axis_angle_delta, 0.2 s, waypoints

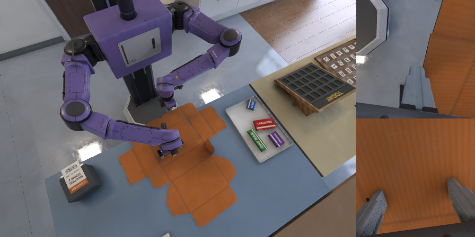R 563 -108 15, 1 0 -100, 1 100 0, 94. L 366 0 14, 13 0 -99, 99 -1 13, 0. Base. Camera 703 -188 835, -30 23 -93, 53 85 4

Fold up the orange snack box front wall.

right position: -0.1 0.0 -1.3; rotation: 0.04 0.97 0.24 0.6
left position: 0.8 0.0 0.7; rotation: -0.05 -1.00 0.00 3.8; gripper: 0.0
base: 0.0 0.0 0.0
